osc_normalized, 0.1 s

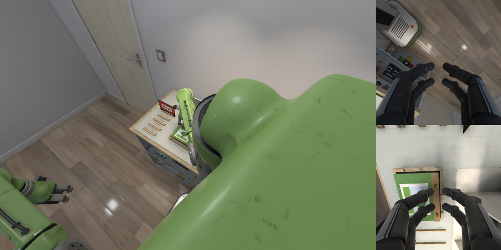R 386 -463 112, 2 0 -100, 4 -100 0, 15, tips 19 -15 146, 18 15 146, -18 15 146, -18 -15 146. L 543 200 208, 0 0 -100, 73 68 0, 15, tips 19 16 146, 18 -15 146, -18 -16 147, -18 16 147. Base. Head -54 54. Camera 75 -59 814, 34 -47 -81, -81 -58 0

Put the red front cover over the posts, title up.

[0.130, -0.032, 0.047, -0.009, -0.022, -0.001, 0.74, 0.000, 0.000, 0.000, 0.000, 0.000, 0.000, 0.000, 0.000, 0.000, 0.000, 0.000, 0.000, 0.000, 0.000, 0.000, 0.000, 0.000, 0.000, 0.76, 0.000, 0.000, 0.000, 0.000, 0.000, 0.000, 0.000, 0.000, 0.000, 0.000, 0.000, 0.000, 0.000, 0.000, 0.000, 0.000, 0.000]
